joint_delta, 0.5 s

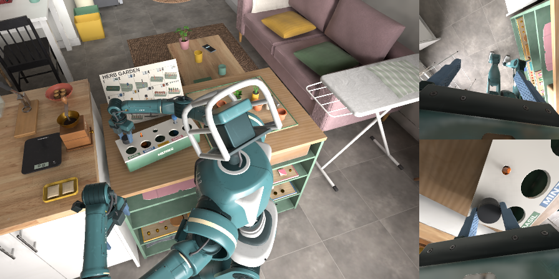R joints 79 23 -72 47 -107 93 118, 623 -237 116, 0 0 -100, -99 11 0, 43. L joints 113 64 -87 124 -68 103 -117, 340 250 295, 0 0 -100, 0 -100 0, 110. Torso joints 391. Base. Camera -82 537 1174, 22 -63 -75, -95 -31 -2

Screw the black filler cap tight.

R500500501500500500509511
